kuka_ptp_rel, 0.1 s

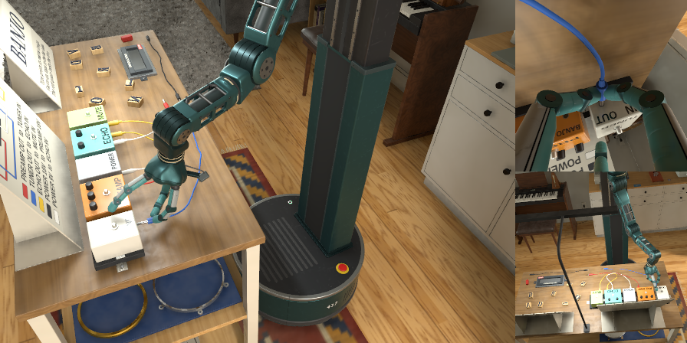R joints -23 27 61 -15 -92 -23, 558 183 868, 50 25 -83, 50 70 51, 61, tips 0 -9 149, 11 6 150, -82 48 147. Torso joints 786. Base. Camera 675 926 1668, -35 -65 -68, -89 46 1

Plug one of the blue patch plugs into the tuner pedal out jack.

PTP_REL {A1 0.00, A2 0.05, A3 -0.10, A4 -0.01, A5 0.06, A6 0.01}
GRIP(74.7)
